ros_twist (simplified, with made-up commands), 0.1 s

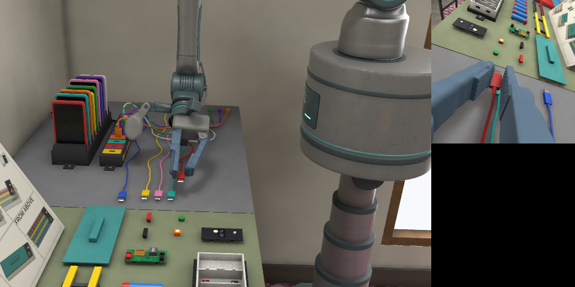R 484 223 59, 5 87 -48, 100 -1 8, 14. Base. Camera 444 1160 539, -4 -91 -40, -100 2 4

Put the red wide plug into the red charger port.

twist: {linear: {x: 0.083, y: -0.115, z: 0.056}, angular: {x: -1.32, y: 0.05, z: 0.02}}
gripper: {position: 0.008}
cmd_vel: {linear: {x: 0.000, y: 0.000}, angular: {z: 0.00}}
